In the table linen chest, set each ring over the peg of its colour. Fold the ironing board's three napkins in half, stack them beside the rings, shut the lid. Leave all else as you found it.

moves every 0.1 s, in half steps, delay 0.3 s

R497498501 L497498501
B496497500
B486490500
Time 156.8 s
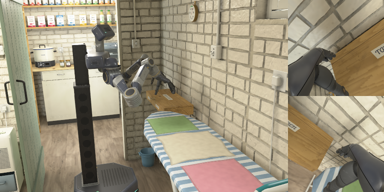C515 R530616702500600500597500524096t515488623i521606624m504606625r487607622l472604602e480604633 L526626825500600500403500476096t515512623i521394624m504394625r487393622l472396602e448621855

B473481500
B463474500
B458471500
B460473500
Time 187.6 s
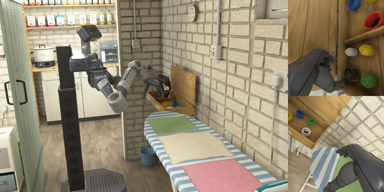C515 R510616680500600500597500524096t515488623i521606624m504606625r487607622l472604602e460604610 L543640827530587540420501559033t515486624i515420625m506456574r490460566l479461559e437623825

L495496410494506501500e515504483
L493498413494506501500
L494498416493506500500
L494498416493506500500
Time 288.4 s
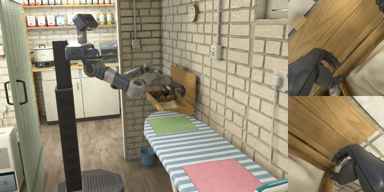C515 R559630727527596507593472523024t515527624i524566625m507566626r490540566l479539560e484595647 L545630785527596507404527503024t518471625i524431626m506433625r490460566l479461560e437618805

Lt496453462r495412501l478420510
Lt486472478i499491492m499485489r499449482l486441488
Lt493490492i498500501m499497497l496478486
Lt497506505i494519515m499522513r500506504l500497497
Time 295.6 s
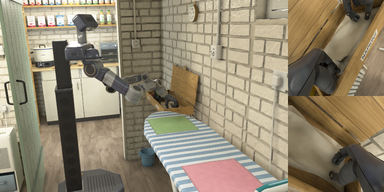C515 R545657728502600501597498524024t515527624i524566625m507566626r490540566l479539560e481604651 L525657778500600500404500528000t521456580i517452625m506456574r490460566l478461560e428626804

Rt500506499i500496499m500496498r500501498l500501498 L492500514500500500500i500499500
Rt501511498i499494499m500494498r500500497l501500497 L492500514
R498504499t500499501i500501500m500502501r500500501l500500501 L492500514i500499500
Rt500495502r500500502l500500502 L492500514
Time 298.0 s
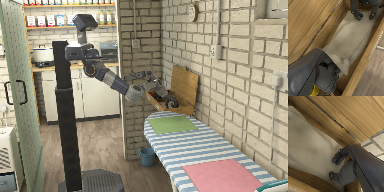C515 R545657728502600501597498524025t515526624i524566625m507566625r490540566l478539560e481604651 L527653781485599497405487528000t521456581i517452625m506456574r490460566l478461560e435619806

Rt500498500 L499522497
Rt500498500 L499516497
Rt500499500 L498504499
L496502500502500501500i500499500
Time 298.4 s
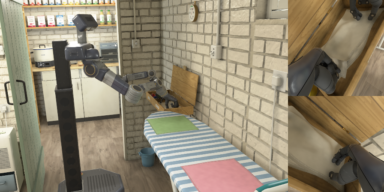C515 R545657728502600501597498524024t515527625i524566625m507566625r490540566l478539560e481604651 L528656779480598495406482528000t521456581i517452625m506456574r490460566l478461560e439617805

hold
Li500498501
Rt500499500 Li500499501
L497504501
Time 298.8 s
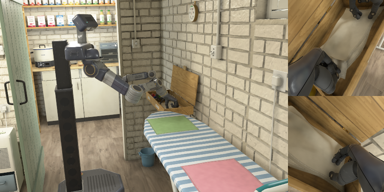C515 R545657728502600501597498524024t515527624i524566625m507566625r490540566l478539560e481604651 L528657779480598495406482528000t521456581i517453624m506456574r490460566l478461560e439617804

R498504499 Li499497501
hold
Rt500500501 L494504501
L493504507i499495501
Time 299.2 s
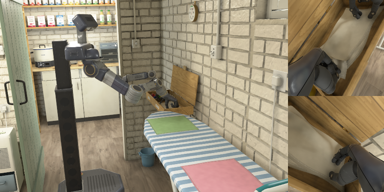C515 R545657728502600501597498524024t515527624i524566625m507566625r490540566l478539560e481604651 L528657779480598495406482528000t521456581i518454624m506456574r490460566l478461560e439617804

L493504512
L494504513
L494502513i499495502
Rt500500499 L494502513
L494502513
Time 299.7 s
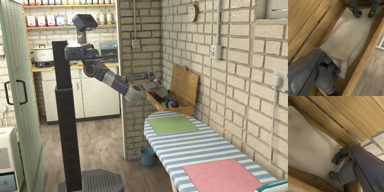C515 R545656728502600501597498524024t515527625i524566625m507566625r490540566l478539560e481604651 L527657780480598495406482528000t521456581i517454624m506456574r490460566l478461560e438617804

R498504499 L493502515
L493502515i499496501
L494502513
Rt500501500 L494502513
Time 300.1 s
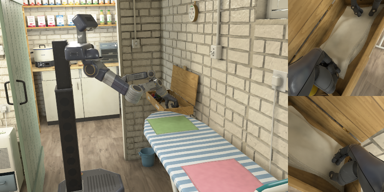C515 R545657728502600501597498524024t515527624i524566625m507566625r490540566l478539560e481604651 L526657783480598495406482528000t521456581i517452625m506456574r490460566l478461560e438618805

R498504499 L494502513i500499500
L494502510
L496502507
hold
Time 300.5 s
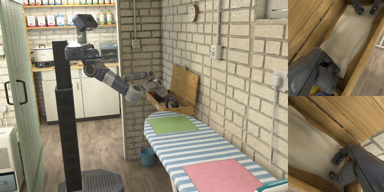C515 R545657728502600501597498524024t515527624i524566625m507566625r490540566l478539560e481604651 L526657785480598495406482528000t521456581i517450625m506456574r490460566l478461560e437618806

R498504499
hold
R498490499t499501500m499499499 L499486502i500501500
R498464499t499501500 L500460500i500503499
R496442500500500500500t499500501 L499442497501496498500
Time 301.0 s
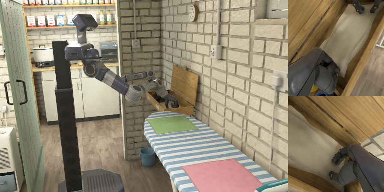C515 R545657728502600501597498524024t515527624i524566625m507566625r490540566l478539560e481604651 L525657786480598495406482528000t521456581i517450625m506456574r490460566l478461560e436618806

R489436498m501501500 L495440492503488495500i500502500
R482436498t501500500m501501501e511472493 L490446489505480492500i500500501
R472442496e509474489 L485452483506474490500
R464450494 L479458480505474489500
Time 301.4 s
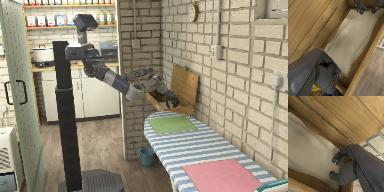C515 R544648728501600500597498524023t514528625i524566625m506565625r490540566l478539560e482602650 L526648786481598495405483526000t521456581i517453624m506456574r490460566l478461560e438616807

R461462495503500502500 L475462480505474489500
R458470492508500503500 L469468481501474491500
R451474491510500504500 L462472481495478492500
R446476488508500505500 L452474482493480493500
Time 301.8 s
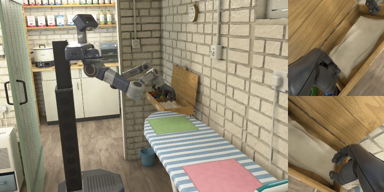C515 R538636727502600501597498524023t515528624i524566625m507566625r490540566l478539560e483597647 L523638782490599497401490507000t521456581i518453624m506456574r490460566l478461560e435618807

R440480486508500505500e483508471 L446476481493480493500e471524494
R434486485510500504500e477510469 L438480478493478493500e466526490
R430490484508500503500 L431484478492478495500
R445494487505498503500 L445490482493484496500
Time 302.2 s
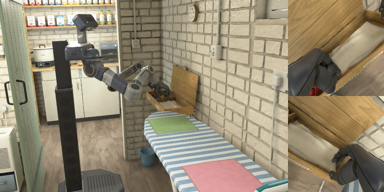C515 R527631725499600508597499524023t515528624i524566625m507566626r490540566l478539560e480599642 L514632778498600492401497489000t521456581i518453624m506456574r490460566l478461560e430623805

R474498493 L472496492497494498500
R496500500502500501500
hold
hold
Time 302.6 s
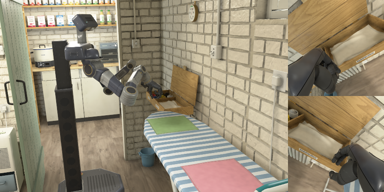C515 R515629722497599513597500524023t515528624i524566625m507566625r490540566l478539560e474602636 L502629773504599487403500476000t521456581i518453624m506456574r490460566l478461560e423629801

R497498501
hold
L497498498
R498500499 L498500499
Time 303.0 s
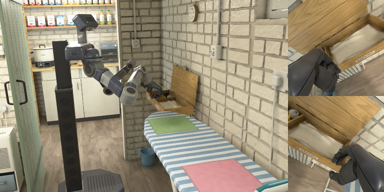C515 R515629722496599514597500524023t515528624i524566625m507566625r490540566l478539560e474603635 L502629773503599486403500476000t521456581i518453624m506456574r490460566l478461560e422629801

hold
L498500499
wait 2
Lt500499507i499490503
Lt498507527i497471505
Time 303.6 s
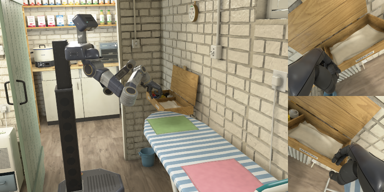C515 R515629722497599514597500524023t515528624i524566625m507566625r490540566l478539560e474603635 L502629773503599487403500476000t521456581i518453624m506456574r490460566l478461560e422629801

Lt496531542i497454502
Lt495554534i499453497l501500500
Lt496548516i500468495
hold
Lt499510498
